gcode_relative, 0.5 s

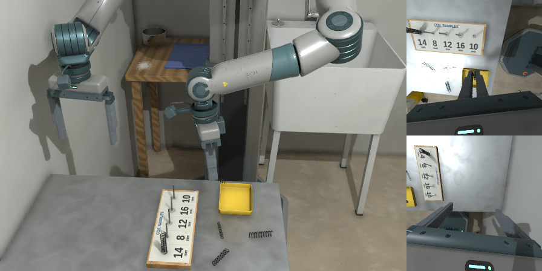R 611 -297 207, 0 0 -100, 0 -100 0, 128. L 566 21 97, 5 12 -99, -94 -34 -9, 9. Camera 1462 170 816, -82 -16 -55, -19 98 0

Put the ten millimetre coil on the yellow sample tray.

T1 G91 G1 X-0.1 Y-0.3 Z-0.1
T2 G91 G1 X-5.5 Y31.9 Z-26.2 A16.8 B8.7 C-4.3 S7.1
